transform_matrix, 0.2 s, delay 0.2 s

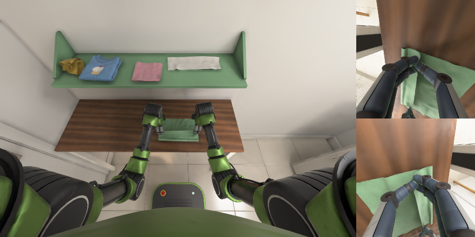R 485 -117 836, -32 7 -94, -94 5 33, 0, tips 0 -3 146, 12 3 146, -12 6 148. L 478 110 835, -33 -7 -94, 94 4 -33, 0, tips 0 5 146, 12 -3 147, -12 -3 146. Base. Camera 103 0 1616, 52 0 -85, 0 -100 0
right matrix: -0.067 -0.944 -0.322 0.485 -0.996 0.047 0.069 -0.117 -0.050 0.325 -0.944 0.836; gripper: 0.000; thumb: 0.000 -0.003 0.146; index: 0.012 0.003 0.146; middle: -0.012 0.006 0.148
left matrix: -0.056 0.944 -0.326 0.478 0.997 0.036 -0.068 0.110 -0.053 -0.328 -0.943 0.835; gripper: 0.000; thumb: 0.000 0.005 0.146; index: 0.012 -0.003 0.147; middle: -0.012 -0.003 0.146
base: 0.000 0.000 0.000

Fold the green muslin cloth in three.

right matrix: -0.068 -0.938 -0.339 0.489 -0.996 0.047 0.069 -0.117 -0.049 0.343 -0.938 0.833; thumb: 0.000 0.021 0.130; index: 0.012 -0.012 0.138; middle: -0.012 -0.015 0.137
left matrix: -0.057 0.938 -0.343 0.481 0.997 0.036 -0.068 0.110 -0.052 -0.346 -0.937 0.832; thumb: 0.000 -0.020 0.131; index: 0.012 0.017 0.136; middle: -0.012 0.015 0.136
